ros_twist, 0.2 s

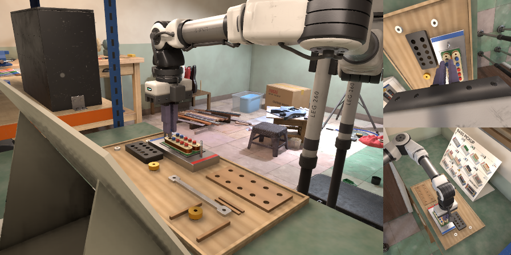R 620 -291 76, 0 0 -100, -100 2 0, 8. Camera 1039 275 316, -62 -71 -32, -76 65 1

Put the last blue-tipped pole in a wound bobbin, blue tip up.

twist: {linear: {x: 0.000, y: 0.001, z: -0.028}, angular: {x: 0.00, y: 0.00, z: 0.00}}
gripper: {position: 0.000}
